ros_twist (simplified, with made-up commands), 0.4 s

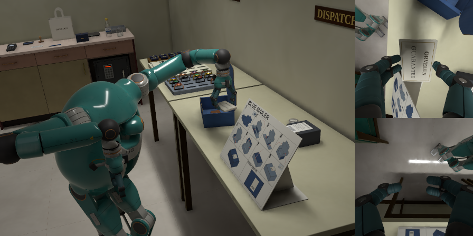R 304 -354 151, 0 1 -100, -69 73 1, 46, tips 0 -32 129, 12 31 131, -12 31 131. L 455 346 198, -1 -1 -100, 66 75 -1, 65, tips 0 48 145, 12 -35 147, -12 -34 147. Base. Camera 967 -1194 879, -41 82 -41, 91 41 -9

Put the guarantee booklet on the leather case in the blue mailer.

right_twist: {linear: {x: 0.000, y: 0.000, z: 0.000}, angular: {x: 0.00, y: 0.00, z: 0.00}}
right_gripper: {position: 0.046}
right_thumb: {thumb_x: 0.000, thumb_y: 0.000, thumb_z: 0.000}
right_index: {index_x: 0.000, index_y: 0.000, index_z: 0.000}
right_middle: {middle_x: 0.000, middle_y: 0.000, middle_z: 0.000}
left_twist: {linear: {x: -0.146, y: 0.131, z: -0.052}, angular: {x: 0.01, y: -0.01, z: -0.28}}
left_gripper: {position: 0.051}
left_thumb: {thumb_x: 0.000, thumb_y: 0.000, thumb_z: 0.000}
left_index: {index_x: 0.000, index_y: 0.000, index_z: 0.000}
left_middle: {middle_x: 0.000, middle_y: 0.000, middle_z: 0.000}
cmd_vel: {linear: {x: 0.000, y: 0.000}, angular: {z: 0.000}}
